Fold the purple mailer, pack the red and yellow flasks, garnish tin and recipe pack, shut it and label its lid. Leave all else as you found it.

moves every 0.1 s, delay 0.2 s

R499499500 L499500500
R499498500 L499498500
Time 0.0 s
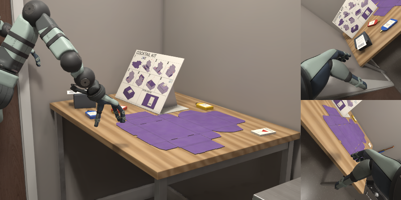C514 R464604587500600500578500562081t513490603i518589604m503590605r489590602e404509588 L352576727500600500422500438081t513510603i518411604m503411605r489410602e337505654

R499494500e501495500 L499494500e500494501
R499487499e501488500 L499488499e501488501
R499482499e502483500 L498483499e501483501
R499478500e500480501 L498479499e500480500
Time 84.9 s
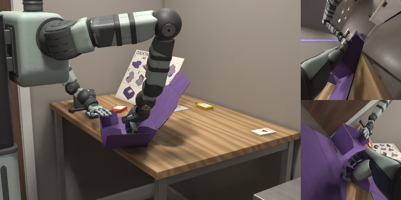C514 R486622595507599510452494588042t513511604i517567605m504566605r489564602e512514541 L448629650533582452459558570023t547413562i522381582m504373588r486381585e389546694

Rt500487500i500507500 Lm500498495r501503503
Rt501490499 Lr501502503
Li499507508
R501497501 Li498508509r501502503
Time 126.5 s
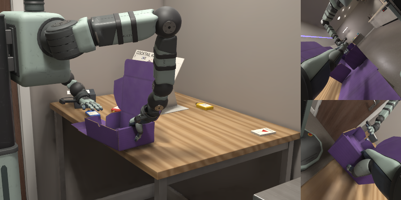C514 R489623592497600504438495578003t513541600i516557604m503557603r489558602e512513544 L437621649522584450454554570024t546412562i523379581m504371586r485378582e380536697

R499495500
R498495500
R498497500
hold
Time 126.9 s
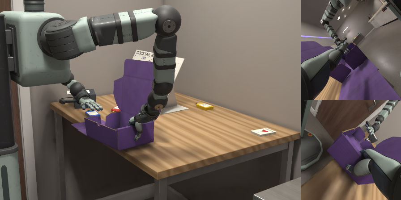C514 R489622592497600504438495578003t514541600i521556604m504556603r489557601e511511544 L437621649522584450454554570024t546412562i523379581m504371586r485378582e380536697

Rm500491497r501495499
R500499499
hold
hold
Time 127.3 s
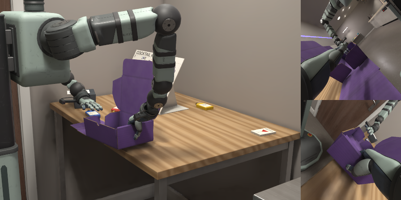C514 R488621593497600504438495578003t514540601i521556604m504556604r490556602e511511544 L437621649522584450454554570024t546412562i523379581m504371586r485378582e380536697

hold
Rt502523486i495477490
hold
hold
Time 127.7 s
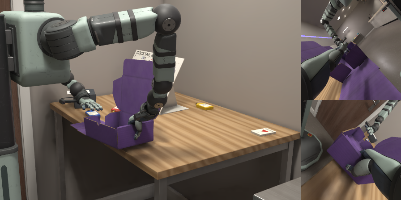C514 R488621593497600504438495578003t515540601i524555604m504556604r490556602e511511544 L437621649522584450454554570024t546412562i523379581m504371586r485378582e380536697

R500499499t501527484i490482492r500493498
R500499499
hold
hold
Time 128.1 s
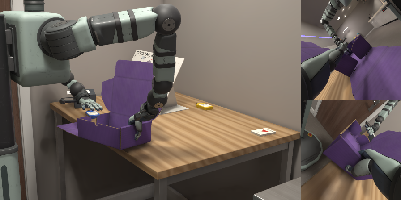C514 R488621592497600504438495578004t512539602i519554604m504556604r490557602e511511544 L437621649522584450454554570024t546412562i523379581m504371586r485378582e380536697

R499498500t505525485m500492496r501494498
R498496500
R498494500
R499495500
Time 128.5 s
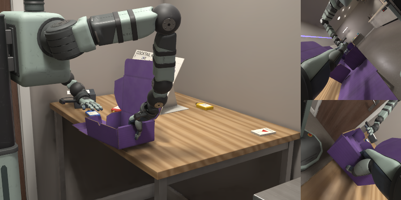C514 R488620593497600504438495578003t512539602i517555605m504555603r490555601e511510544 L437621649522584450454554570024t546412562i523379581m504371586r485378582e380536697

R499497500
hold
hold
hold
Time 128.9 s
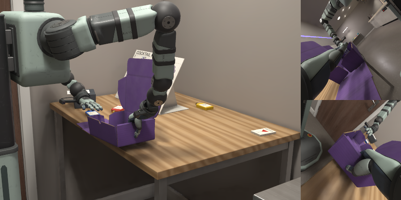C514 R488619593497600504438495578003t513539602i517555605m504555603r490554601e511509544 L437621649522584450454554570024t546412562i523379581m504371586r485378582e380536697

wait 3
R499497500
R499495500
R498495500
R498495500
hold
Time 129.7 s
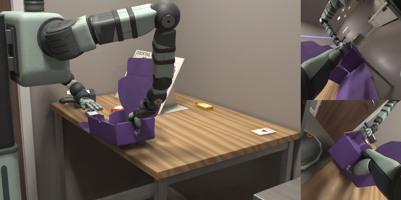C514 R488618593497600504438495578003t513539602i517555605m504555603r490554601e511508544 L437621649522584450454554570024t546412562i523379581m504371586r485378582e380536697

hold
hold
hold
Ri500478490m500492496r500496498
hold
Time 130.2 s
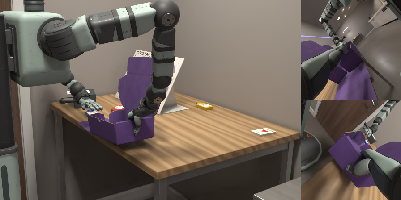C514 R487617593497600504438495578003t513539602i516555605m504555603r490554601e511507544 L437621649522584450454554570024t546412562i523379581m504371586r485378582e380536697

hold
R502507497t503518490i503483493m501494497r500498499
R504515494t501512495i504487496m501497499r500501500
R504518494t500508496i503490496m501498499r500502501
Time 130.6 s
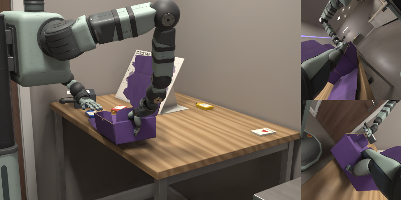C514 R488618593497600504438495578003t513539602i514555604m503553602r490551600e511508544 L437621649522584450454554570024t546412562i523379581m504371586r485378582e380536697

R502519496t499506497i501491497m500499499
R500518497t499505498i500493498m500500499r500502501
R499515499i500492498
R500515498500500500500m500501501
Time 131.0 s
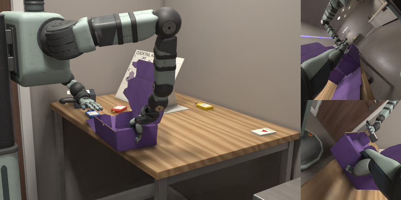C514 R489626592496600504438494578005t514538602i517556604m504554602r490553601e512516545 L437621649522584450454554570024t546412562i523379581m504371586r485378582e380536697

R500514498t499505498i500494498
R500512498t500508497i500497499m500502502
Ri500497500
Rt500508497
